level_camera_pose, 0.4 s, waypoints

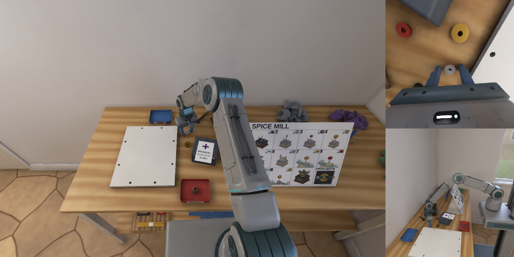R -34 784 664, 0 100 0, -90 0 -43, 44. Base. Head -3 49. Camera 800, 0 75 66, 100 0 0
R492696416500600500410500457044 B500500500 E500500

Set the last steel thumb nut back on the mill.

R492696416500600500409500458004 B501500500
